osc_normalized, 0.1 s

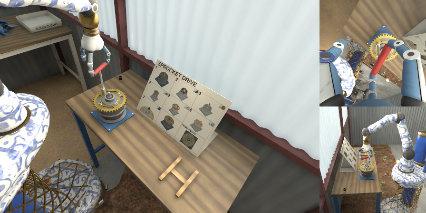R 356 -258 275, 0 6 -100, -36 -93 -6, 113, tips 0 -74 147, 51 17 149, -58 32 149. Base. Camera -305 -621 756, 69 5 -72, 15 -99 7

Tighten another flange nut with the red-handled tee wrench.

[0.002, -0.003, -0.002, -0.003, 0.000, -0.038, -0.38, 0.000, 0.000, 0.000, 0.000, 0.000, 0.000, 0.000, 0.000, 0.000, 0.000, 0.000, 0.000]
